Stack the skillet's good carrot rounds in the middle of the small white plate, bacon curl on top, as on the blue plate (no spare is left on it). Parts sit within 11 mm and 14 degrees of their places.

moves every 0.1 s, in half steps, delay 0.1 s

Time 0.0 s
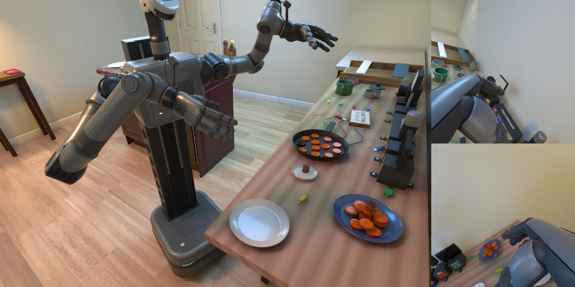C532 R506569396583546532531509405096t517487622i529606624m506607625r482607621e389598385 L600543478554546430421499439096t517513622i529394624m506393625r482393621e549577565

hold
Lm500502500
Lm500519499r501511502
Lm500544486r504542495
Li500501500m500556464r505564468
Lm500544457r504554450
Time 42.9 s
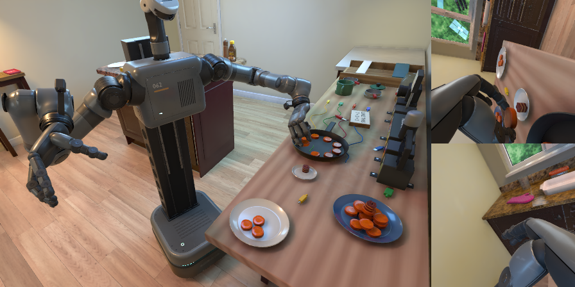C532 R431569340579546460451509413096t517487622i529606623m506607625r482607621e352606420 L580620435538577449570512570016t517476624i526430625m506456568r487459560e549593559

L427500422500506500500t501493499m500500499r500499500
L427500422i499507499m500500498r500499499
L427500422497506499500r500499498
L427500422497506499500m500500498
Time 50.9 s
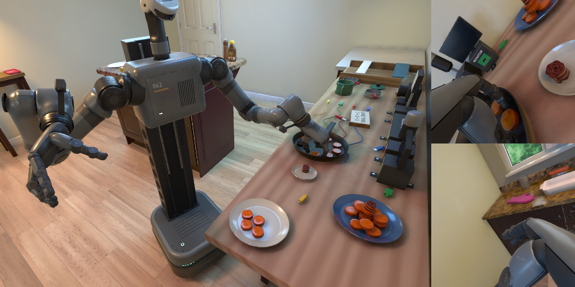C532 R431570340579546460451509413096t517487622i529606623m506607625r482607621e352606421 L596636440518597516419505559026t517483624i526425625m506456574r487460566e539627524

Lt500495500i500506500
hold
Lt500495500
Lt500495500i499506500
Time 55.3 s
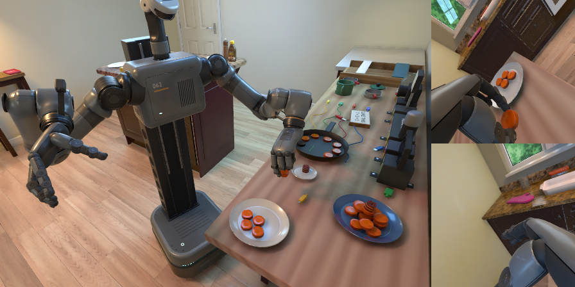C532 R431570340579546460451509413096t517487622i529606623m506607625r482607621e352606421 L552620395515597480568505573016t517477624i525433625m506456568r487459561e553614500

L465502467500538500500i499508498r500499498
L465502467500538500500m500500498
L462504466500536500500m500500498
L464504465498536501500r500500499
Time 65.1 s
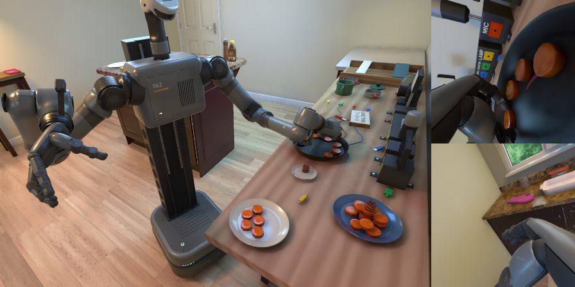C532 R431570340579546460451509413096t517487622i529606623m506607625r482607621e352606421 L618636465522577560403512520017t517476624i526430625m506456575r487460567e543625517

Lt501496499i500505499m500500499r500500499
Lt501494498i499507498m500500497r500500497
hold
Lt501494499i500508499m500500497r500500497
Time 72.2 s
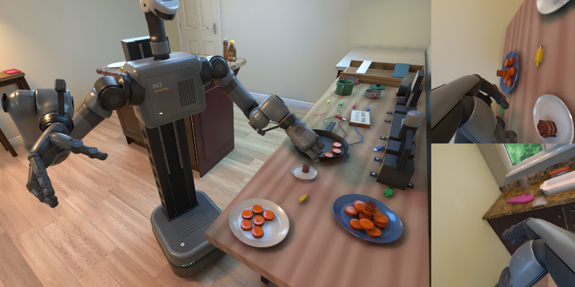C532 R431570340579546460451509413096t517487622i529606623m506607625r482607621e352606421 L584620416560580509470512595022t517480624i526427625m506456575r487460567e545623514

L576500572499490503500
L573500571499490503500e505486553
L574502573501488502500
L574504573500488500500
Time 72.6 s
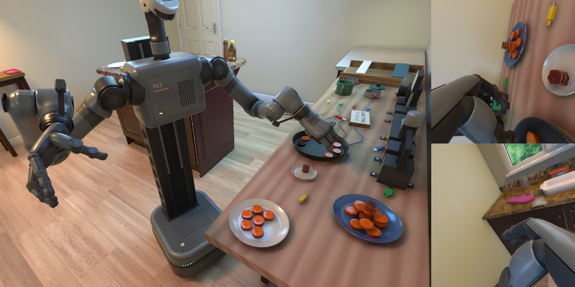C532 R431570340579546460451509413096t517487622i529606623m506607625r482607621e352606421 L600620432557581513463511592022t517480624i526427625m506456575r487460567e546621526

L573508571500490500500
L569514568501492502500
L559520558501494502500
L547526545500494500500
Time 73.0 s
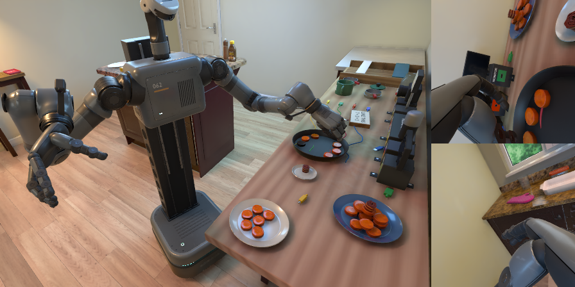C532 R431570340579546460451509413096t517487622i529606623m506607625r482607621e352606421 L616622448555582517456511589022t517480624i526427625m506456575r487460567e545619536

L527526526
L510522510500498500500
L502512503
L500504500
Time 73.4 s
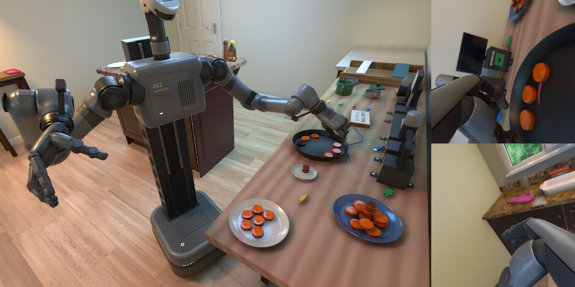C532 R431570340579546460451509413096t517487622i529606623m506607625r482607621e352606420 L623627454554582519454511588022t517480624i526427625m506456575r487460567e543619539

hold
hold
L500506500t500503500i500497500
L501516497
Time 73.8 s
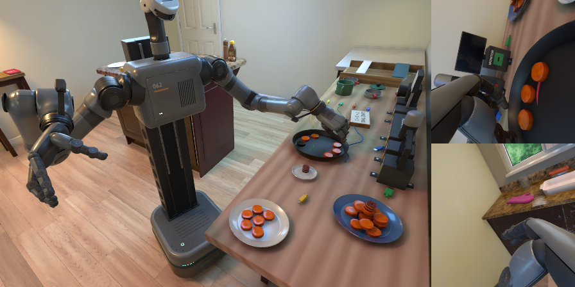C532 R431570340579546460451509413096t517487622i529606623m506607625r482607621e352606421 L623628454554582519454511588022t517481624i526427625m506456575r487460567e543619539

L501530497i500498500
L501536497t500501500
L500530500
L500520500
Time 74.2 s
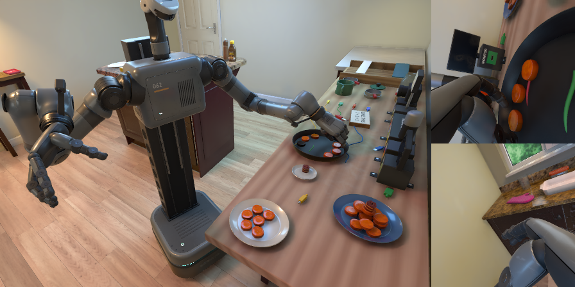C532 R431570340579546460451509413096t517487622i529606623m506607625r482607621e352606421 L623634454554582519453511588026t517483624i526424625m506456575r487460567e541620539

L500510500
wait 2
L500502500t500495500i499505500
hold
Lt501495500
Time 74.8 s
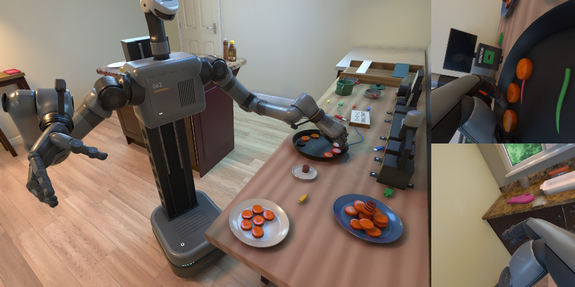C532 R431570340579546460451509413096t517487622i529606623m506607625r482607621e352606421 L623636454554582519454511588026t516483624i526425625m506456575r487460567e540621539

Lt501496500i500505500
Lt500496500i499505500
Lt500496500i499506500
Lt500501500i500502500
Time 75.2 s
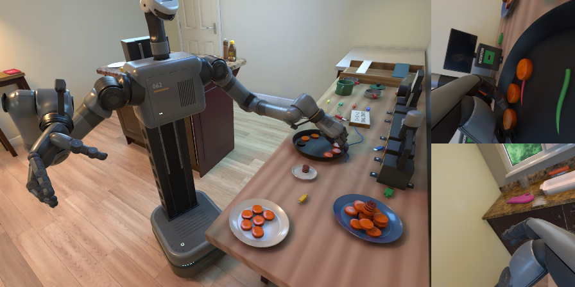C532 R431570340579546460451509413096t517487622i529606623m506607625r482607621e352606421 L623636453554582519454511588018t517477624i526429625m506456575r487460567e540621539

Lt501497499i500506498m500500499r500500499
Lt501494499i499508498m500500497r500500497
hold
Lt501493499m500500497r500500497
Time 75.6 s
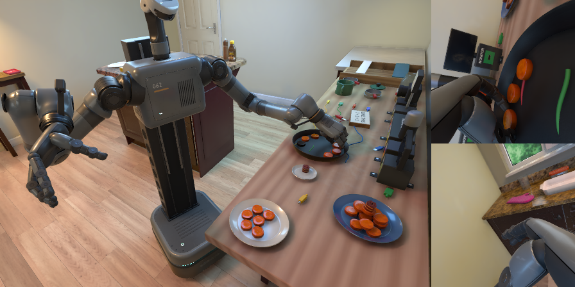C532 R431570340579546460451509413096t517487622i529606623m506607625r482607621e352606421 L623636453554582519454511588017t517477623i526431625m506456574r487460566e540621539

Lm500500497r500500497
Lt501493499m500500497r500500497
Lm500500497r500500497
hold
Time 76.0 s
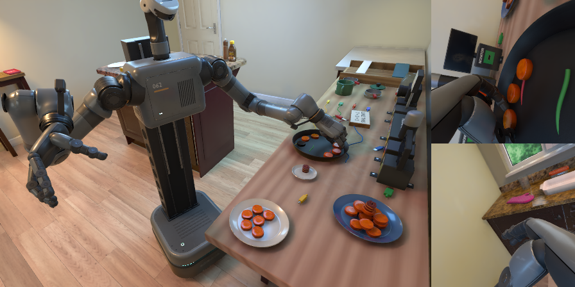C532 R431570340579546460451509413096t517487622i529606623m506607625r482607621e352606421 L623636453554582519454511588016t517476624i526431625m506456570r487460562e540621539

L501496502m500500497r500499498
L501484502
L494464494500502500500t501495499
L486442483500506500500t501497499i500505499
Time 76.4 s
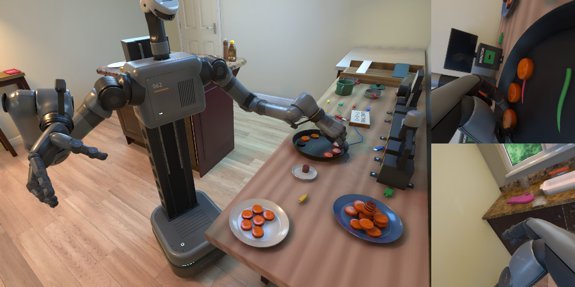C532 R431570340579546460451509413096t517487622i529606623m506607625r482607621e352606420 L623635454554582519453511588016t516476624i525431625m506456567r487459559e541621539

L468438465500510500500m500500501r500500501
L446448443500514500500t501496499i500504499m500500502
L432466426500518500500
L426480420500520500500
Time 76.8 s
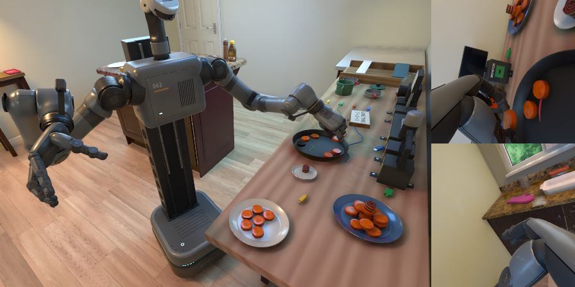C532 R431570340579546460451509413096t517487622i529606623m506607625r482607621e352606420 L616623446556582515460511591017t516477623i525432625m506456567r487459560e545619536

L426490420500520500500
L426494420498520501500
L426498420498522501500
L425500421500522500500
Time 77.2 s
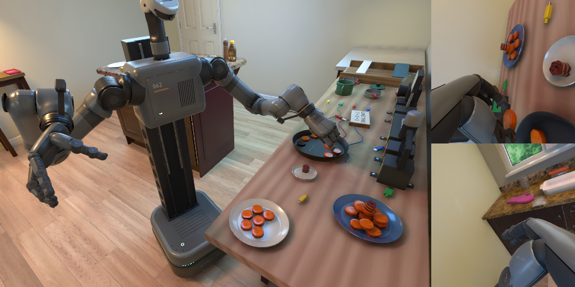C532 R431570340579546460451509413096t517487622i529606623m506607625r482607621e352606420 L600620428557582506474511596017t516477623i525431625m506456568r487459560e547620527

L426500420500522500500
L426500420498524501500
L426500420498524501500
L426500423501524502500
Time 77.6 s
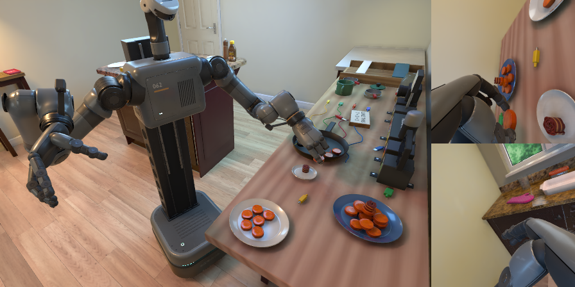C532 R431570340579546460451509413096t517487622i529606623m506607625r482607621e352606420 L584620410558581496491511599017t516477623i525431625m506456568r487459560e548621516

L425500421501524502500
L426500420498522501500
L426500420498522501500
L427500422498524501500
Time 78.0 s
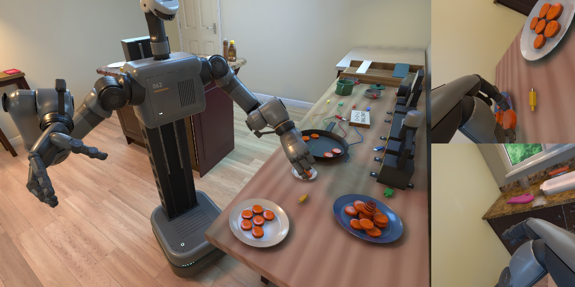C532 R431570340579546460451509413096t517487622i529606623m506607625r482607621e352606420 L567620392556582487508510599017t516477623i525431625m506456568r487459560e548620502

L426500423498522501500t501494499r500500501
L426504423500520500500i499505499
L426508420500520500500t502493499i500506499m500500499r500500499
L427516422498520501500i499507499
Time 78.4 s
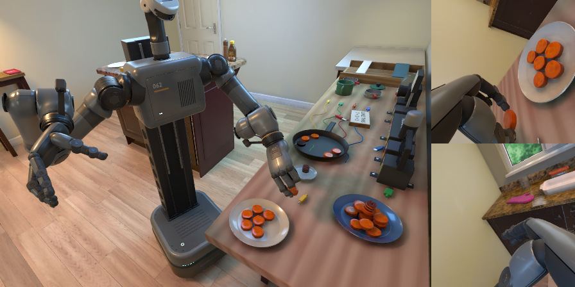C532 R431570340579546460451509413096t517487622i529606623m506607625r482607621e352606420 L551621374553582478524510597016t516477623i525431625m506456568r487459561e545618488

L436526433498518501500m500500498r500499498
L452536449498514501500t501493499
L469538467498510501500
L487534485498506501500
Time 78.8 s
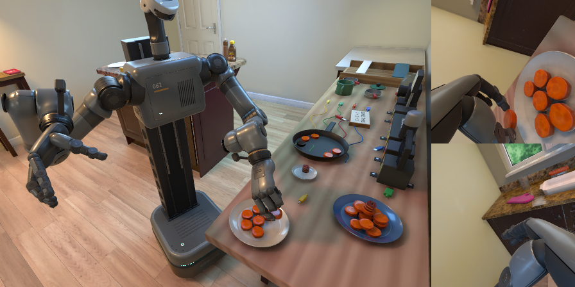C532 R430570340579546460451509413096t517487622i529606623m506607625r482607621e352606421 L537626359550582472536510593016t517476623i525432625m506456566r487458559e540617477

L497522495500504500500t501494499i499506498
L500510500500502500500t501496500i500504499
Lm500500501r500501501
Lm500500502r500501502
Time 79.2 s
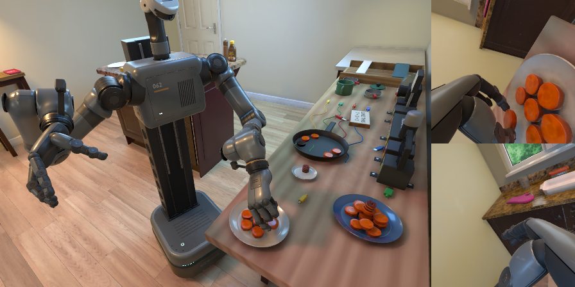C532 R431570340579546460451509413096t517487622i529606623m506607625r482607621e352606421 L536631356549582470539510591016t517477624i525432625m506456566r487458559e539617476

Lt501495499
L500502500
L498506501
L498514501
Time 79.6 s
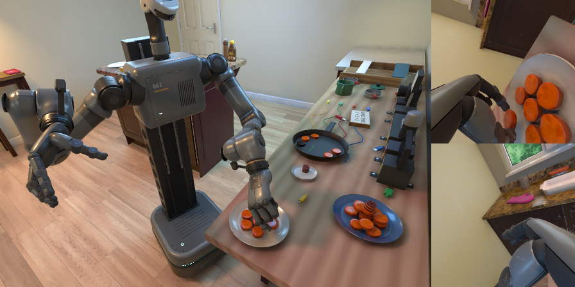C532 R431570340579546460451509413096t517487622i529606623m506607625r482607621e352606420 L535632356549582470539511591016t517477624i525431625m506456568r487459561e539618476

L498520501
L499520498
L499516498
hold
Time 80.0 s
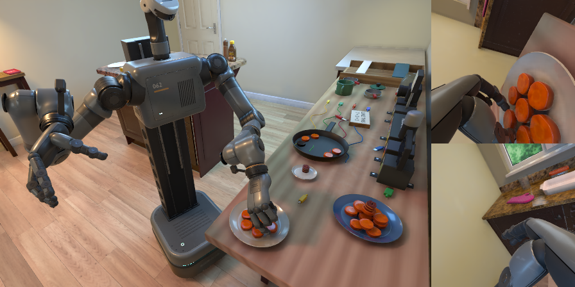C532 R431570340579546460451509413096t517487622i529606623m506607625r482607621e352606420 L535635356549582470539511591016t517477624i525431625m506456568r487459561e538619477

L501504502
hold
hold
L500500500t501496499i500503499m500500501
L500498500t501499500i500501500
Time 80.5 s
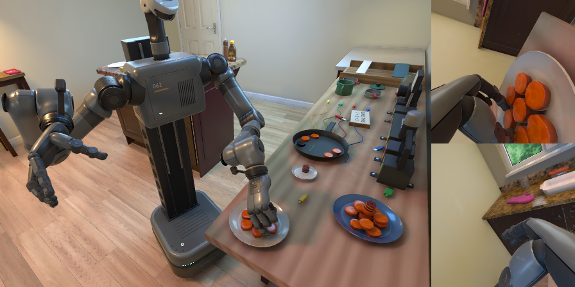C532 R431570340579546460451509413096t517487622i529606623m506607625r482607621e352606421 L535636356549582470539511591016t516477624i525431625m506456568r487459561e537619477

Lt500501500i500499500m500500499
L500496500i500499500m500500499
L500488500t500502500i500498500
L501476502t500503500i500498500
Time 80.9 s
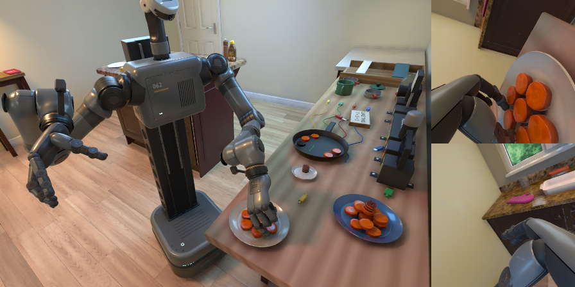C532 R431570340579546460451509413096t517487622i529606623m506607625r482607621e352606421 L535636356549582470539511591018t517478624i526430625m506456568r487459561e538619477

L511456512500498500500t500504500i500497500
L523440524t500502500i500497500m500500503r500501503
L545444546499496498500m500500505r500501504
L565458564499494498500m500500506r500501505
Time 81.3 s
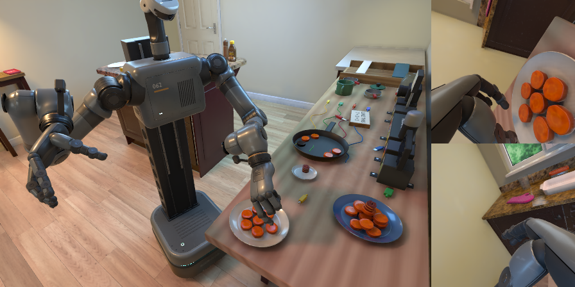C532 R430570340579546460451509413096t517487622i529606623m506607625r482607621e352606421 L539625360549582470538511592023t517481624i526427625m506456569r487459562e540617478

L576474576499494498500
L577486578499494498500
L575494579499492498500m500500501r500500501
L575498579499492498500m500500501
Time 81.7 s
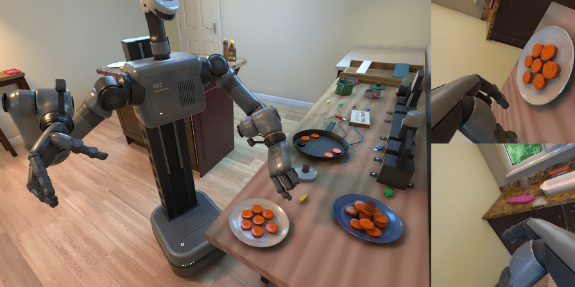C532 R431570340579546460451509413096t517487622i529606623m506607625r482607621e352606421 L555620377552580471534512593023t517481624i526426625m506456574r487460566e548618492

L575500579501492497500
L577500578501492497500
L577500578499492498500i500501500
L577502578499492498500
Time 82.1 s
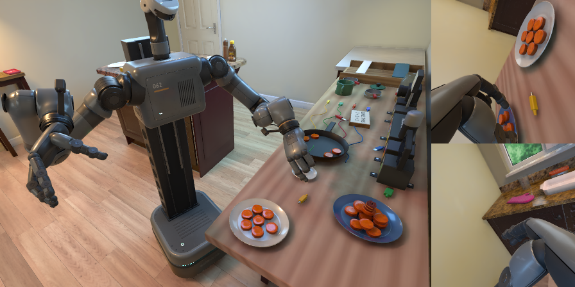C532 R431570340579546460451509413096t517487622i529606623m506607625r482607621e352606421 L571620395555579474529512595023t517481624i526426625m506456575r487460566e552617510

L575502579501492497500
L575500579501492497500
L577500578499492498500
L577500578499492498500
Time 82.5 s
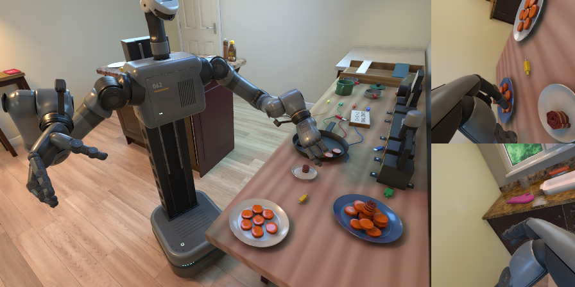C532 R431570340579546460451509413096t517487622i529606623m506607625r482607621e352606421 L588620412557578476524512596023t517481624i526427625m506456575r487460566e553614527

L575502579501492497500
L575504579501494497500
L577508578501494497500
L573512575499494498500
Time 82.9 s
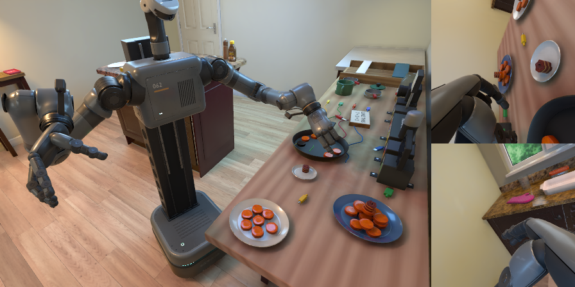C532 R431570340579546460451509413096t517487622i529606623m506607625r482607621e352606421 L605621430560577479519512597023t517481624i526427625m506456575r487460566e551608541

L562520564499494498500e483494535
L548526551
L530528531502496499500
L512524514
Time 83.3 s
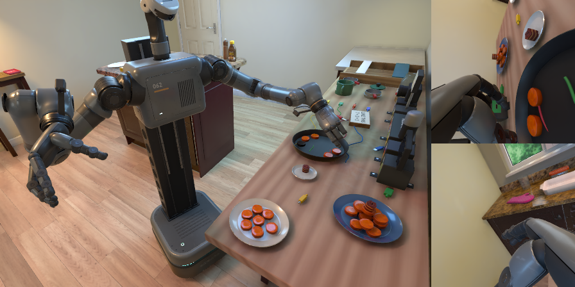C532 R431570340579546460451509413096t517487622i529606623m506607625r482607621e352606420 L617625443561577480516512598023t517481624i526427625m506456575r487460566e548606550

L502514503
L500504500
hold
hold
L500508500t500502500i500497500
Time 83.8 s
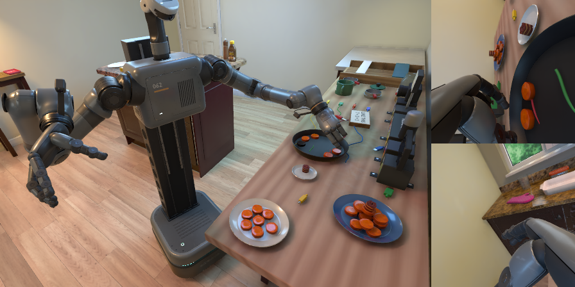C532 R431570340579546460451509413096t517487622i529606623m506607625r482607621e352606420 L618628444561577481515512598023t517481624i526427625m506456575r487460566e547606550

L500516500
L500530500
L500538500
L499532498
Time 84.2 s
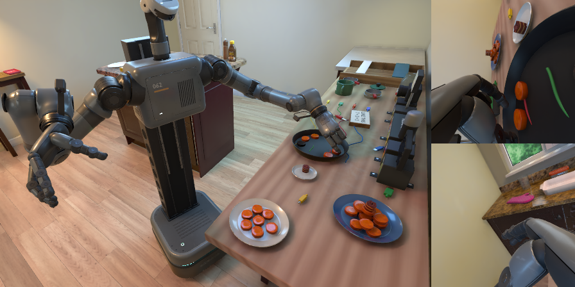C532 R431570340579546460451509413096t517487622i529606623m506607625r482607621e352606420 L618633444561577482515512598026t516483624i526424625m506456575r487460566e546608550

L499520498
L500508500
hold
hold
Lt501496500i500504500
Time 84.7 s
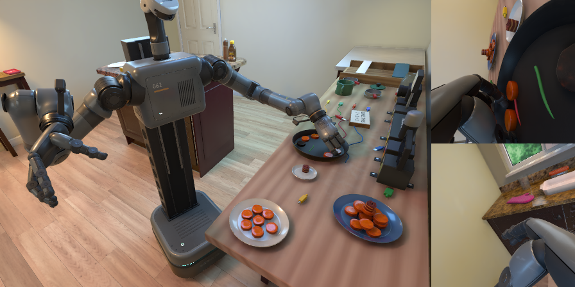C532 R431570340579546460451509413096t517487622i529606623m506607625r482607621e352606420 L618636443562577481515512598026t516483624i526424625m506456575r487460566e545609550

Lt501494500i500506500
hold
Lt500495500i499507500
Lt500496500i499507500
Lt500496500i499508499
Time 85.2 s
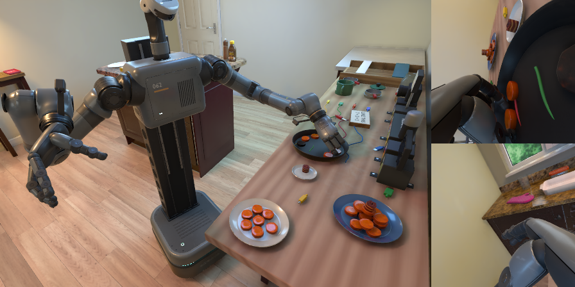C532 R430570340579546460451509413096t517487622i529606623m506607625r482607621e352606420 L618636443562577481515512598018t517477624i526428626m506456575r487460566e545609550

Lt500499500i499505499
Lt501496499i500508498m500500499r500500499
Lt501493498i499509497m500500497r500500497
Lt501492498i499509498
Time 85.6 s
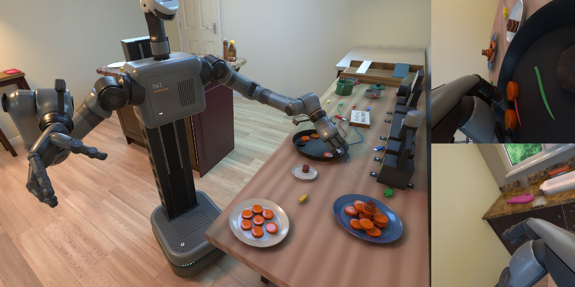C532 R430570340579546460451509413096t517487622i529606623m506607625r482607621e352606420 L618636443562577481515512598016t516477624i526431626m506456575r487460566e545609550

Lm500500497r500500497
Lm500500497r500500497
Lm500500497r500500497
L503500501
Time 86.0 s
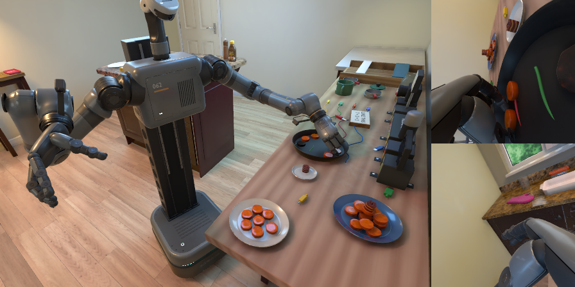C532 R430570340579546460451509413096t517487622i529606623m506607625r482607621e352606420 L618636443562577481515512598015t516476623i525432625m506456571r487460563e545609550

L503492501m500500497r500499497
L499476498
L491452489t501495500i499506499m500500497
L478436478499502498500t501496500m500500499r500499500
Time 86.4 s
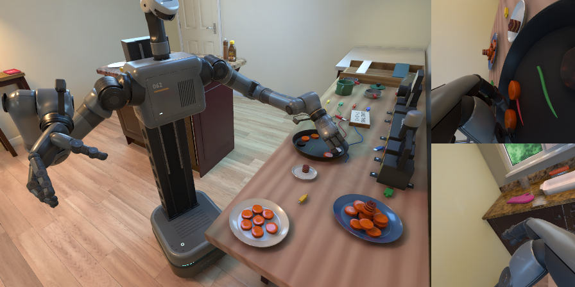C532 R431570340579546460451509413096t517487622i529606623m506607625r482607621e352606420 L618634443561577482515512598015t516476623i525432625m506456567r487459559e546608550

L454442457m500500501r500500501
L436458440500504500500t502494499r500500502
L427472429i500505499m500500502
L422484425500504500500e507526448
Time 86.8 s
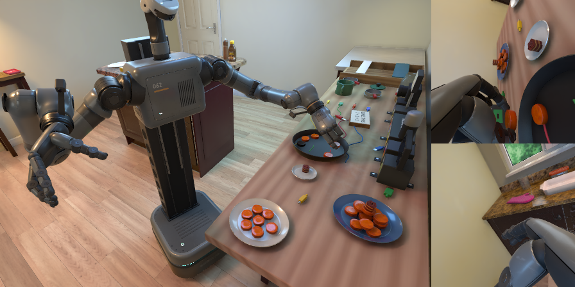C532 R431570340579546460451509413096t517487622i529606623m506607625r482607621e352606420 L609622435561576480517512598016t516477624i525432625m506456567r487459560e549608546

L420492426500506500500e504530442
L419496427e503526441
L419500427498504501500e501524437
L420500426498506501500e499524434
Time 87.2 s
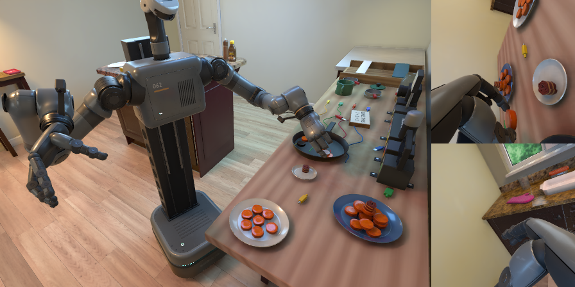C532 R431570340579546460451509413096t517487622i529606623m506607625r482607621e352606421 L592620418561576479519512597016t517477624i525432626m506456568r487459561e551614534

L420500426500506500500
L421500428500506500500
L421500428
L420500426500504500500
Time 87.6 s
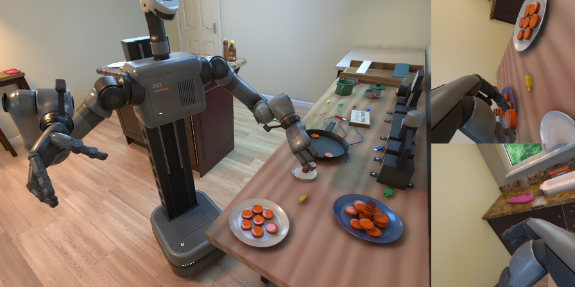C532 R431570340579546460451509413096t517487622i529606623m506607625r482607621e352606421 L574620402560576476523512597016t517477624i525432626m506456568r487459561e550618518

L420500426500506500500
L420500426498506501500
L420500429498504501500
L420502429500504500500
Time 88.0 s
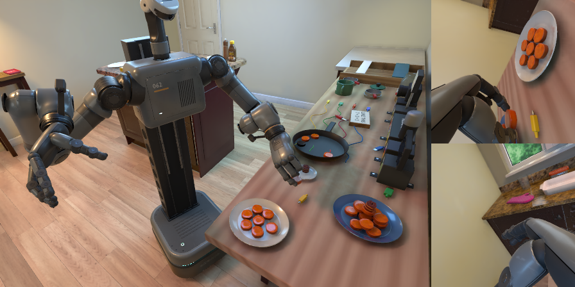C532 R431570340579546460451509413096t517487622i529606623m506607625r482607621e352606421 L557620385559577474526512596016t517477624i525432626m506456568r487459561e547621501

L422508429500506500500
L423514431
L436520440498504501500
L451526455
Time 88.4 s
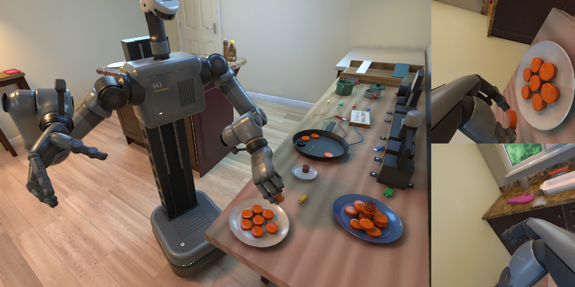C532 R431570340579546460451509413096t517487622i529606623m506607625r482607621e352606421 L540622369558577473529512595016t517477624i525432626m506456568r487459561e541620484

L472528475t500493499i499506499
L487522489499502498500t500494499i500505499
L496514498
hold
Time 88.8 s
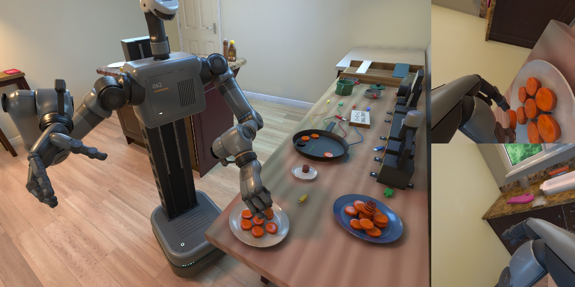C532 R431570340579546460451509413096t517487622i529606623m506607625r482607621e352606421 L533628362558576472530512595016t516476624i525432626m506456568r487459561e536621479

L501500502
hold
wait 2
L500504500
L499510498
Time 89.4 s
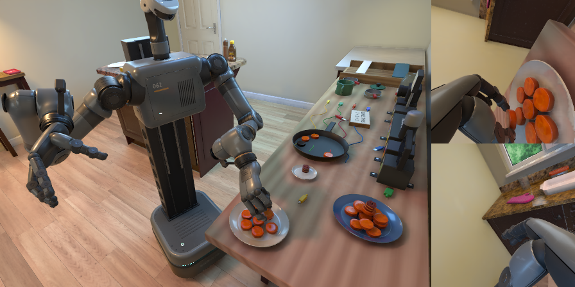C532 R431570340579546460451509413096t517487622i529606623m506607625r482607621e352606421 L533628362558576472531512594016t516476624i525432626m506456568r487459561e536621479

L499518498
L500522500
L498518501
L498512501
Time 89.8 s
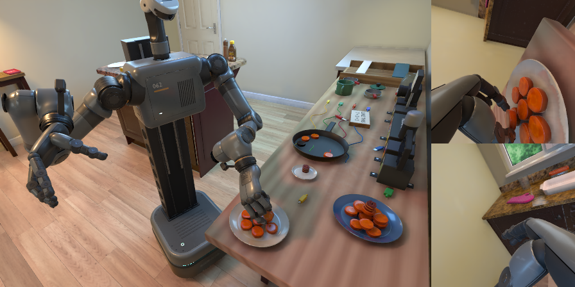C532 R431570340579546460451509413096t517487622i529606623m506607625r482607621e352606421 L533632362558576472530512594016t516476624i525432626m506456568r487459561e536622480

hold
hold
hold
Lt501497499i500503499
L500498500t501500500i500501500
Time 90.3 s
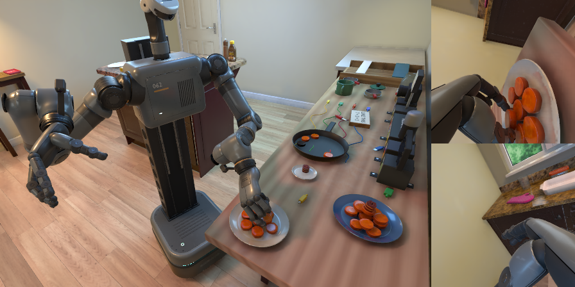C532 R431570340579546460451509413096t517487622i529606623m506607625r482607621e352606421 L532633362558576472531512594016t516476624i525432626m506456568r487459561e535622481

Lt500501500i500499500
L500496500t500502500i500498500
L501488502t499502500i500498500
L504478502501498502500t500503500i500497500
